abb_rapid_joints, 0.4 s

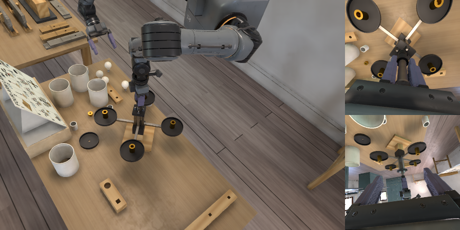R joints 78 61 -96 89 -63 45 13, 435 -253 348, -25 74 -62, -95 -31 0, 94. L joints 110 16 -131 123 -51 -2 -169, 348 95 309, 0 0 -100, -2 100 0, 27. Torso joints 561. Base. Camera 557 813 1145, -30 -56 -77, -93 34 12
T_ROB_R: MoveAbsJ [77.6,60.7,-95.9,89.0,-63.0,45.0,13.3], vmax, fine, tool0;
T_ROB_R: g_MoveTo 94.0;
T_ROB_L: MoveAbsJ [109.6,15.6,-130.6,122.9,-50.8,-1.7,-168.8], vmax, fine, tool0;
T_ROB_L: g_MoveTo 26.9;
Set_torso [561.0];
Set_base [0.0,0.0,0.0];

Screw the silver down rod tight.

T_ROB_L: MoveAbsJ [109.6,15.6,-130.6,122.9,-50.8,-1.8,-168.9], vmax, fine, tool0;
T_ROB_L: g_MoveTo 41.9;
Set_base [0.0,0.1,0.0];
